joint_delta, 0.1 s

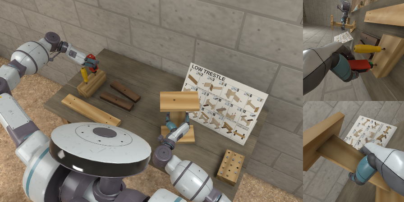R joints 64 31 -73 125 137 78 -13, 663 55 152, 75 66 -1, 66 -75 -1, 25, tips 22 29 150, 30 82 151, 7 67 151. L joints 130 80 -110 69 151 -68 -144, 736 658 187, 69 -13 -71, 19 98 0, 35, tips 22 -29 153, 31 -84 154, 6 -85 154. Torso joints 409. Base. Camera -73 -300 1222, 53 36 -77, 51 -86 -4

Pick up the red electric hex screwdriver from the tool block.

R501500499500500500498485t504543485i500483496m501491496 L501500500500498500501485t506449479i498533487m500519493
